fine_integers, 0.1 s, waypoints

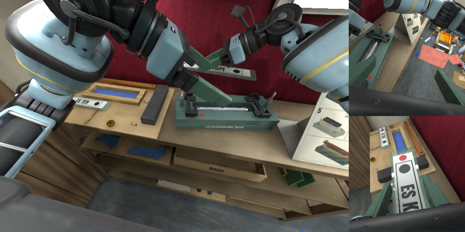R 658 5 222, 10 81 -58, 99 -13 -2, 57. L 440 -8 295, 22 -79 -57, -96 -26 0, 110. Base. Camera 212 17 427, 67 14 -73, 20 -98 0
65825,470,22204,-17719,-15404,-9003,5747,44003,-844,29494,18916,-14471,9869,11000,0,0,0

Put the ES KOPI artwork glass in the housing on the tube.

65823,468,22277,-17810,-15361,-9028,4938,44017,-892,29433,19030,-14326,9913,11000,-1,34,-9
